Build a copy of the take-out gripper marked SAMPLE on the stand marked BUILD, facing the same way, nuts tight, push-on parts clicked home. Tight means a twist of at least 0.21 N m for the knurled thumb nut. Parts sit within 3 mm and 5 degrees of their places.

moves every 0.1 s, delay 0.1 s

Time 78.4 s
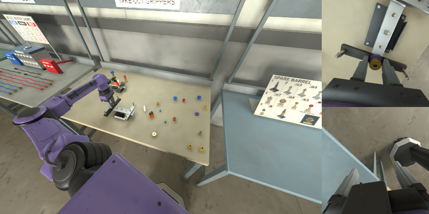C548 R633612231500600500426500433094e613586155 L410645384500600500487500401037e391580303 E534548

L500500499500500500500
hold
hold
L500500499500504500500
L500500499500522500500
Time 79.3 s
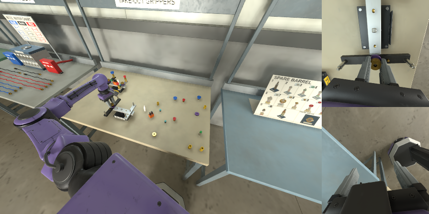C548 R633612231500600500426500433094e613586155 L410645384500600500434500425025e391580302 E534548

L500500499500565500500
L500500499500565500500
L500500499499566500500e501505500
L500500499499566500500
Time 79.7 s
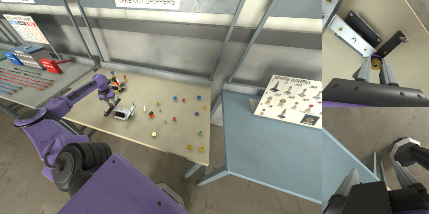C548 R633612231500600500426500433094e613586155 L410645384500600500400500494025e391581302 E534548

L500500499499566500500
L500500499499565500500
L500500499499565500500
L500500499500565500500
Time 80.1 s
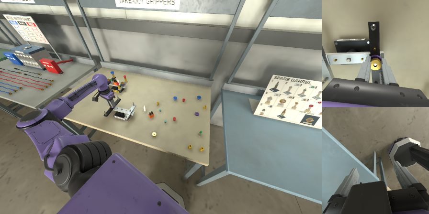C548 R633612231500600500426500433094e613586155 L410646384500600500425500567025e391583302 E534548

L500500499500565500500
L500500499500565500500e501506501
L500500499500565500500
L500500499500565500500
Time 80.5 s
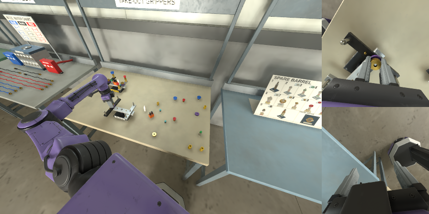C548 R633612231500600500426500433094e613586155 L410646384500600500494500600025e391584302 E534548

L500500499500565500500
L500500499500565500500e501506500
L500500499500565500500
L500500499500565500500
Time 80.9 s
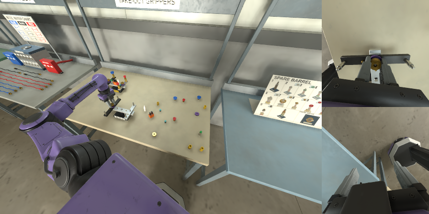C548 R633612231500600500426500433094e613586155 L410646384500600500567500574025e391586302 E534548

L500500499500565500500
L500500499500565500500e502507501
L500500499500561500500
L500500499500543500500
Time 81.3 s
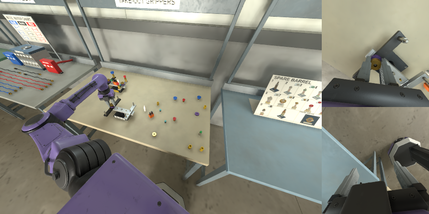C548 R633612231500600500426500433094e613586155 L410646384500600500600500506025e392588302 E534548

L500500499500523500500
hold
hold
hold
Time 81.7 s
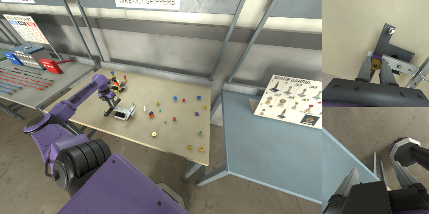C548 R633612231500600500426500433094e613586155 L410646384500600500599500486025e392589302 E534548

L500500499500499500512
hold
L500500500500496500500
L500500500500478500500
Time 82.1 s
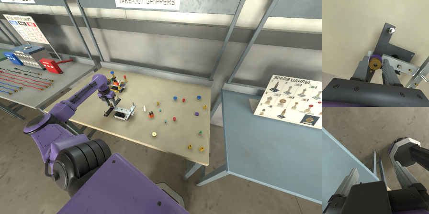C548 R633612231500600500426500433094e613586155 L410646384500600500599500487037e392589302 E534548

L500500500500457500500
L500500500500442500500e499495501
L500499500500436500500
L500499500500435501500
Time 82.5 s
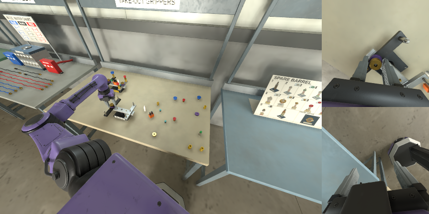C548 R633612231500600500426500433094e613586155 L410646384501600500589499545037e392587302 E534548

L500500500500435501500
L501500501500435500500e500497501
L500500500500435500500
L500499500500435500500
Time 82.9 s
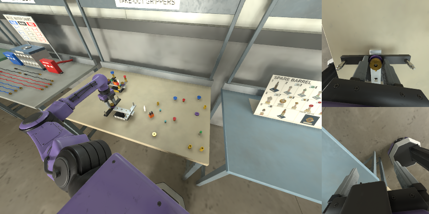C548 R633612231500600500426500433094e613586155 L411646384500600500531500595037e391585302 E534548

L500500500500435500500
L500500500500435500500
L500500500500435500500
L500500500500435500500
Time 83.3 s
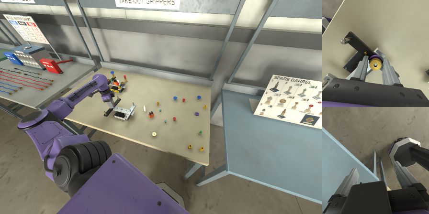C548 R633612231500600500426500433094e613586155 L410646384500600500455500589037e391583302 E534548

L500500500500435500500
L500500500500435500500
L500500500500436500500e500500500
L500500500500436500500
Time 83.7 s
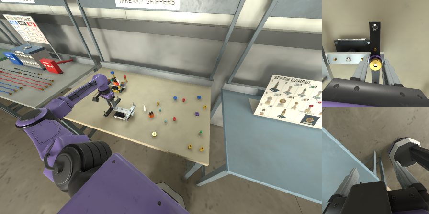C548 R633612231500600500426500433094e613586155 L410646384500600500405500531037e391582303 E534548

L500499500500435500500
L500500500500435500500
L500500500500435500500
L500500500500435500500
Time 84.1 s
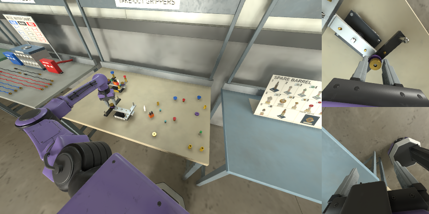C548 R633612231500600500426500433094e613586155 L410646384500600500411500455037e391581303 E534548

L500499500500435500500
L500500499500435500500
L500500500500439500500
L500500500500457500500
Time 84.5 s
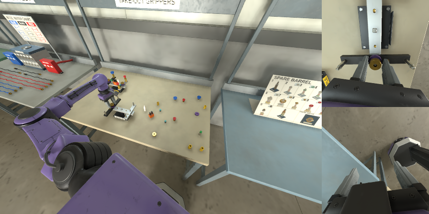C548 R633612231500600500426500433094e613586155 L410646384500600500468500405037e391580303 E534548

L500500500500478500500
hold
L500500500500499500463
hold
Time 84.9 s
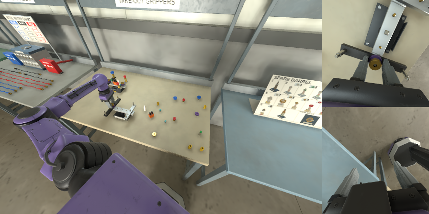C548 R633612231500600500426500433094e613586155 L410646384500600500487500401037e391579303 E534548

hold
hold
L500500499500504500500
L500500499500523500500
L500500499500544500500
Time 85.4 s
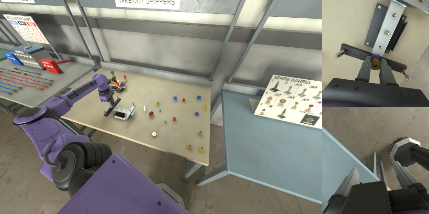C548 R633612231500600500426500433094e613586155 L410646384500600500484500401025e391580303 E534548

L500500499500560500500
L500500499500566500500
L500500499500567500500e500506498
L500500499500568500500
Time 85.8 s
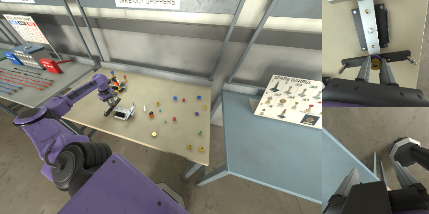C548 R633612231500600500426500433094e613586155 L410646384500600500424500435025e391580303 E534548

L500500499500568500500
L500500499500568500500
L500500499500567500500
L500500499500568500500
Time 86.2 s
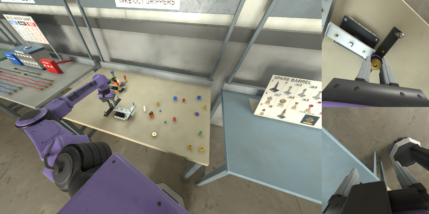C548 R633612231500600500426500433094e613586155 L410646384500600500401500510025e391582302 E534548

L500500499500568500500
L500500499500568500500e501506501
L500500499500568500500
L500500499500568500500
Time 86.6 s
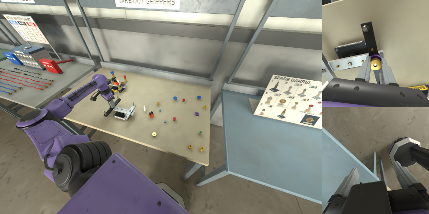C548 R633612231500600500426500433094e613586155 L410646384500600500439500580025e391583302 E534548

L500500499500568500500
L500500499500567500500
L500500499500567500500
L500500499500564500500e501506500
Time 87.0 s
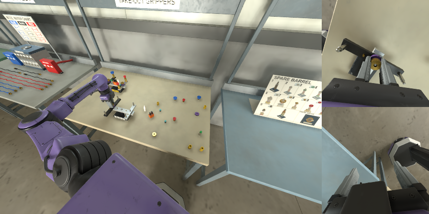C548 R633612231500600500426500433094e613586155 L410646384500600500516500599025e391584302 E534548

L500500499500546500500
hold
hold
hold
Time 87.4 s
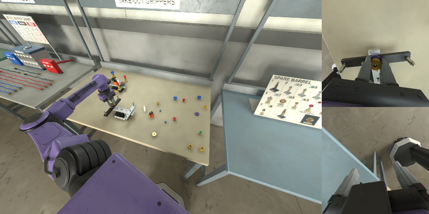C548 R633612231500600500426500433094e613586155 L410646384500600500561500579025e391586302 E534548

hold
L500500499500501500512
hold
hold
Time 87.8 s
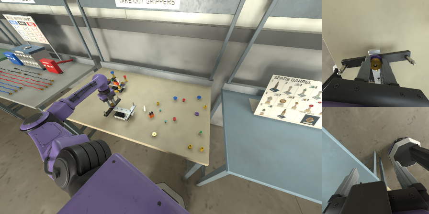C548 R633612231500600500426500433094e613586155 L410646384500600500562500579037e391586302 E534548

hold
L500499501
L500494501
L502487500
L509475498500498500500
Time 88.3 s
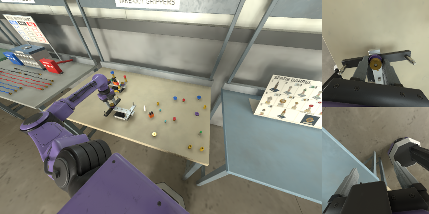C548 R633612231500600500426500433094e613586155 L410645384500600500562500579037e391586302 E534548

L519468495500497500500
L535475491500494500500
L549488487500491500500
L558500485499489500500
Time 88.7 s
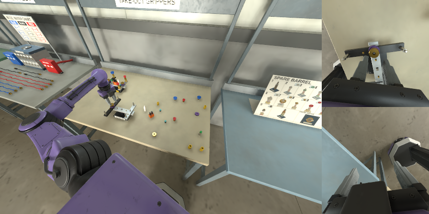C548 R633612231500600500426500433094e613586155 L418636382500600501558499581037e391584302 E534548

L561504484499489500500
L561507483499489500500
L561507483500489500500
L561508484500489499500
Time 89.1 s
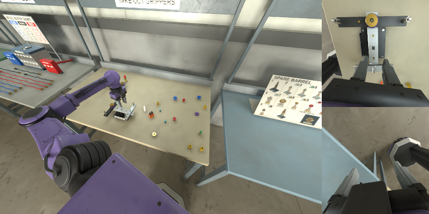C548 R633612231500600500426500433094e613586155 L439637377499600500547500588037e394579307 E534548

L561509484500489499500
L561511484500489499500
L561512484500489499500
L561513484500489499500
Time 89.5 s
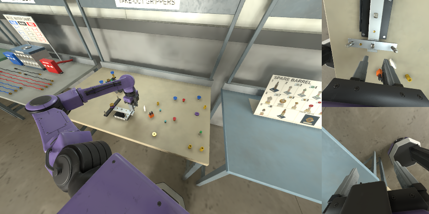C548 R633612231500600500426500433094e613586155 L460640371499600500535500594037e401571317 E534548

L560514484500489499500
L560516484500489499500
L560517485500489499500
L559518485500489499500
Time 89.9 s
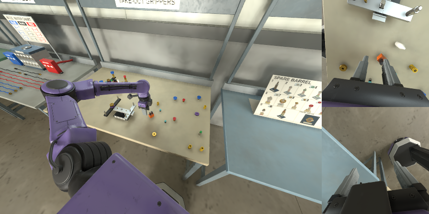C548 R633612231500600500426500433094e613586155 L481645366499600500522500598037e415562328 E534548

L558519485500490499500
L555520486500490499500
L551520487500491499500
L540516491500493499500
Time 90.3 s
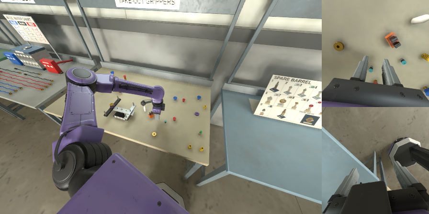C548 R633612231500600500426500433094e613586155 L501652361499600500509500600037e434558336 E534548

L527511494500495499500
L514506497
hold
hold
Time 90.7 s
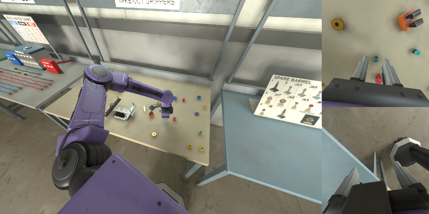C548 R633612231500600500426500433094e613586155 L510656358500600499504501600037e441558338 E534548

hold
hold
L500504501
L500508501e502508502
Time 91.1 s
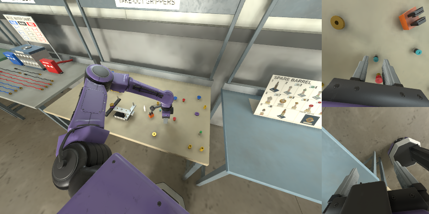C548 R633612231500600500426500433094e613586155 L510656359500600500504500600037e441558338 E534548

L500514501
L500516501
L500515501
L500511500
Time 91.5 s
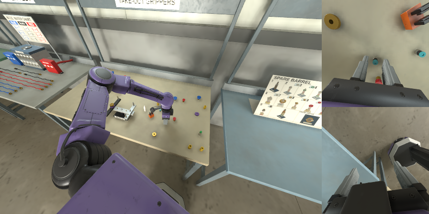C548 R633612231500600500426500433094e613586155 L510662359500600499504501600037e443561338 E534548

L500506500
hold
hold
L500500500501500500463
